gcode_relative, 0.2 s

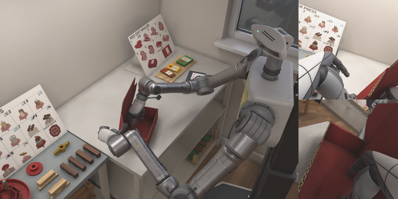R 646 -36 19, 1 0 -100, 29 96 0, 36, tips 13 15 134, 16 87 136, 7 47 80, -11 44 72. L 695 163 148, 0 -81 -58, -100 0 0, 28, tips 14 -21 134, 16 -83 135, 7 -47 80, -11 -43 71. Base. Camera 188 1139 1257, 24 -73 -64, -95 -32 1

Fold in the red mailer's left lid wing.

T1 G91 G1 X0.0 Y0.0 Z0.0 A0.0 B0.0 C0.0 S20.9
T1 M100 (thumb) 0.4 2.0 -0.2
T1 M100 (index) 0.5 -1.3 0.1
T2 G91 G1 X-8.5 Y-21.4 Z0.3 A0.0 B0.3 C2.2 S30.7
T2 M100 (thumb) 0.0 -1.2 0.7
T2 M100 (index) 0.1 2.6 0.4
